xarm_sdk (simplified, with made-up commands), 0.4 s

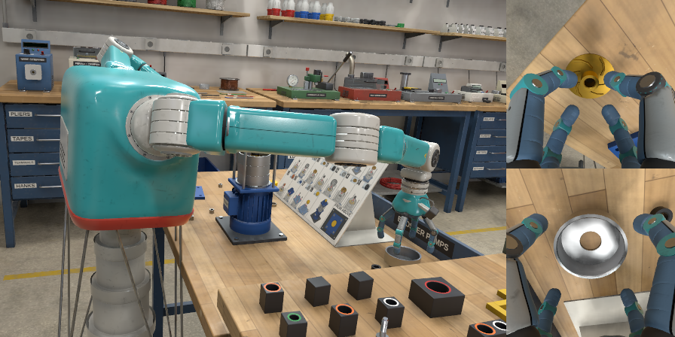R 610 -322 61, 0 0 -100, -48 88 0, 103, tips 0 -58 123, 58 0 123, 0 58 123, -58 0 123. L 310 475 49, 0 0 -100, 100 -7 0, 39, tips 0 26 123, 26 0 123, 0 -26 123, -26 0 123. Base. Camera -183 -1047 498, 44 86 -27, 90 -44 7
right.set_servo_cartesian([609.9, -322.0, 60.6, -179.9, -0.1, -151.5])
right.set_gripper_position(694)
right.move_thumb(0.0, -58.3, 123.4)
right.move_index(58.1, 0.0, 123.2)
right.move_middle(0.0, 58.1, 123.4)
right.move_ring(-57.7, 0.0, 123.4)
left.set_servo_cartesian([310.3, 474.8, 49.1, 180.0, 0.0, 86.1])
left.set_gripper_position(263)
left.move_thumb(0.0, 26.3, 123.1)
left.move_index(26.2, 0.0, 123.5)
left.move_middle(0.0, -26.1, 122.9)
left.move_ring(-25.9, 0.0, 123.3)
base.move(0.0, 0.0, 0.0)

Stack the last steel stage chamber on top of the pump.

right.set_servo_cartesian([608.9, -324.0, 28.5, -179.9, -0.2, -151.5])
right.set_gripper_position(544)
right.move_thumb(0.0, -45.3, 123.4)
right.move_index(45.9, 0.0, 123.2)
right.move_middle(0.0, 46.9, 123.4)
right.move_ring(-46.6, 0.0, 123.4)
left.set_servo_cartesian([310.2, 474.7, 49.1, 180.0, 0.0, 86.1])
left.set_gripper_position(264)
left.move_index(26.3, 0.0, 123.4)
left.move_middle(0.0, -26.2, 122.9)
left.move_ring(-25.6, 0.0, 123.3)
